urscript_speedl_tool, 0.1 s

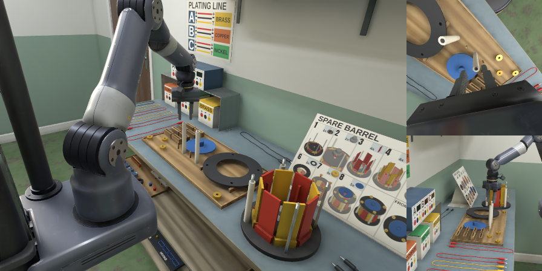R -61 414 1002, 0 100 0, -99 0 -13, 35. Base. Camera 605, 2 45 89, 100 -4 0

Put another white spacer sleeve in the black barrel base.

speedl(in_tool([-0.009, 0.010, 0.013, 0.00, 0.00, 0.00]), a=5)
rq_move(174)
set_base([0.000, 0.000, 0.00])
